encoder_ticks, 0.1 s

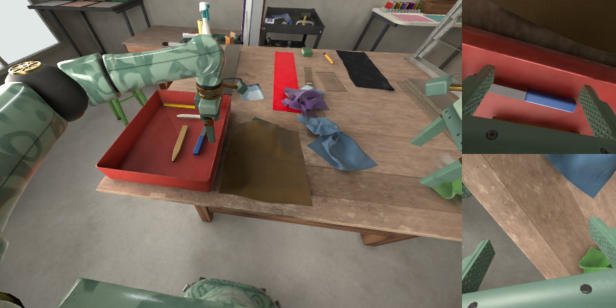R joints 109 72 -77 113 145 -132 20, 468 -371 158, -1 0 -100, 94 -34 -1, 110. L joints 106 25 -90 83 125 -110 6, 594 118 73, 1 0 -100, -100 -4 -1, 98. Torso joints 184. Base. Head 8 52. Camera 213 10 428, 61 9 -79, 14 -99 0
3284,2873,1174,3328,3703,544,2271,110,3253,2332,1028,2990,3467,801,2111,98,184,0,0,2048,2139,2639

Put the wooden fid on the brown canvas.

3284,2873,1174,3327,3702,544,2270,110,3277,2372,1017,3011,3498,793,2169,93,184,0,0,2048,2139,2639
